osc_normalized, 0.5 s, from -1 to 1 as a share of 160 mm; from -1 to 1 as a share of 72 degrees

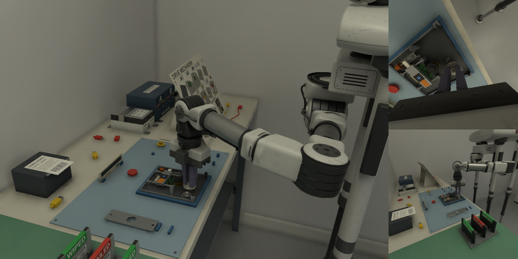R 550 248 45, -1 0 -100, -98 21 1, 12. Base. Camera 192 977 584, 39 -82 -42, -90 -44 3

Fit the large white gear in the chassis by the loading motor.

[0.003, -0.003, -0.068, -0.001, -0.002, 0.000, 1.00, 0.000, 0.000, 0.000]
